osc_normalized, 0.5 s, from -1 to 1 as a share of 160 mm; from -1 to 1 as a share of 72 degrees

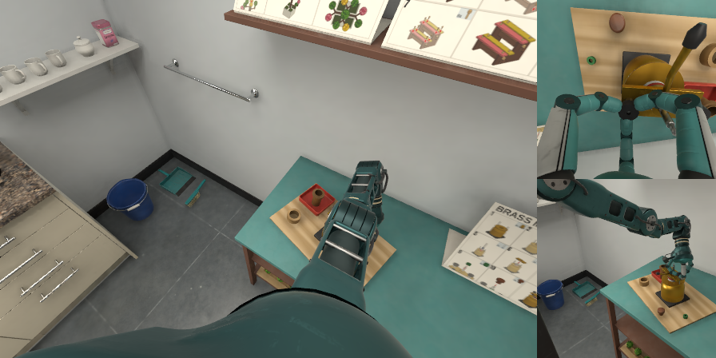R 554 -135 168, 0 0 -100, 83 56 0, 21, tips 0 -16 135, 18 10 135, -17 10 135. Base. Camera 100 26 918, 58 22 -78, 35 -93 0

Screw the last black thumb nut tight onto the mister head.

[0.002, 0.002, 0.002, 0.000, 0.000, 0.000, 0.62, 0.000, -0.100, 0.049, 0.138, 0.078, 0.078, -0.135, 0.077, 0.084, 0.000, 0.000, 0.000]
